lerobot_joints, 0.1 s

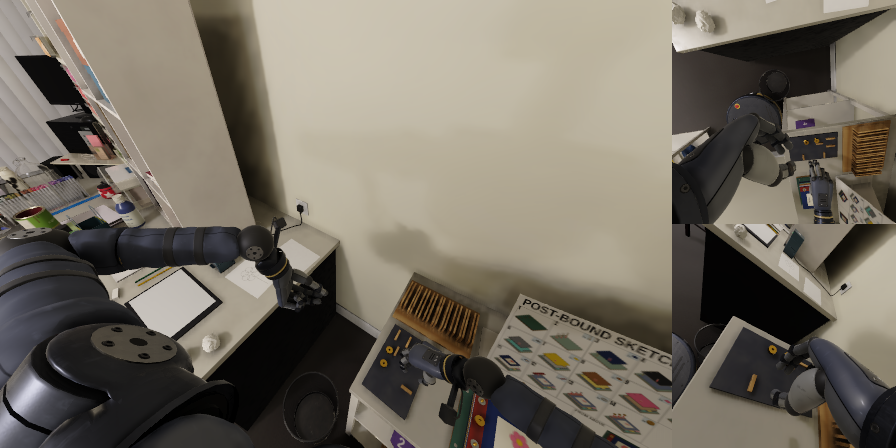R joints 43 36 -84 95 57 -36 -13, 422 -48 81, 0 -1 -100, 31 95 -1, 31, tips 15 24 124, 24 70 126, 6 70 125, -10 40 66, -21 39 60. L joints 29 83 -48 132 83 -59 157, 388 235 305, 33 -81 -49, 19 -45 87, 17, tips 15 -31 125, 24 -62 126, 6 -63 125, -10 -40 66, -21 -39 60. Torso joints 867. Base. Camera 125 41 809, 67 37 -64, 48 -88 0
{"right_j1.pos": 43.1, "right_j2.pos": 36.1, "right_j3.pos": -84.5, "right_j4.pos": 95.1, "right_j5.pos": 57.3, "right_j6.pos": -36.2, "right_j7.pos": -13.2, "right_grip.pos": 32, "right_thumb_x.pos": 14.9, "right_thumb_y.pos": 24.2, "right_thumb_z.pos": 124.1, "right_index_x.pos": 24.0, "right_index_y.pos": 69.8, "right_index_z.pos": 125.5, "right_middle_x.pos": 6.1, "right_middle_y.pos": 69.8, "right_middle_z.pos": 125.4, "right_ring_x.pos": -9.5, "right_ring_y.pos": 40.5, "right_ring_z.pos": 66.3, "right_little_x.pos": -21.2, "right_little_y.pos": 39.1, "right_little_z.pos": 59.9, "left_j1.pos": 29.5, "left_j2.pos": 83.1, "left_j3.pos": -47.8, "left_j4.pos": 131.7, "left_j5.pos": 82.6, "left_j6.pos": -58.5, "left_j7.pos": 156.5, "left_grip.pos": 17, "left_thumb_x.pos": 14.8, "left_thumb_y.pos": -30.9, "left_thumb_z.pos": 124.6, "left_index_x.pos": 24.0, "left_index_y.pos": -62.3, "left_index_z.pos": 125.6, "left_middle_x.pos": 6.4, "left_middle_y.pos": -62.7, "left_middle_z.pos": 125.0, "left_ring_x.pos": -9.5, "left_ring_y.pos": -40.3, "left_ring_z.pos": 66.3, "left_little_x.pos": -21.0, "left_little_y.pos": -38.8, "left_little_z.pos": 59.9, "t1.pos": 867.3, "forward.pos": 0.0, "left.pos": 0.0, "turn_left.pos": 0.0}

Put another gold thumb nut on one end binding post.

{"right_j1.pos": 50.3, "right_j2.pos": 29.7, "right_j3.pos": -90.0, "right_j4.pos": 85.9, "right_j5.pos": 82.5, "right_j6.pos": -39.3, "right_j7.pos": -45.4, "right_grip.pos": 32, "right_thumb_x.pos": 15.0, "right_thumb_y.pos": 23.7, "right_thumb_z.pos": 124.9, "right_index_x.pos": 24.0, "right_index_y.pos": 69.9, "right_index_z.pos": 125.5, "right_middle_x.pos": 6.1, "right_middle_y.pos": 69.8, "right_middle_z.pos": 125.4, "right_ring_x.pos": -9.6, "right_ring_y.pos": 40.5, "right_ring_z.pos": 66.3, "right_little_x.pos": -21.0, "right_little_y.pos": 39.1, "right_little_z.pos": 60.0, "left_j1.pos": 29.5, "left_j2.pos": 83.2, "left_j3.pos": -47.8, "left_j4.pos": 131.7, "left_j5.pos": 82.7, "left_j6.pos": -58.4, "left_j7.pos": 156.4, "left_grip.pos": 17, "left_thumb_x.pos": 15.5, "left_thumb_y.pos": -31.5, "left_thumb_z.pos": 123.8, "left_index_x.pos": 24.0, "left_index_y.pos": -62.2, "left_index_z.pos": 125.6, "left_middle_x.pos": 6.4, "left_middle_y.pos": -62.8, "left_middle_z.pos": 125.0, "left_ring_x.pos": -9.5, "left_ring_y.pos": -40.4, "left_ring_z.pos": 66.4, "left_little_x.pos": -20.8, "left_little_y.pos": -38.8, "left_little_z.pos": 59.9, "t1.pos": 867.3, "forward.pos": 0.0, "left.pos": 0.0, "turn_left.pos": 0.0}
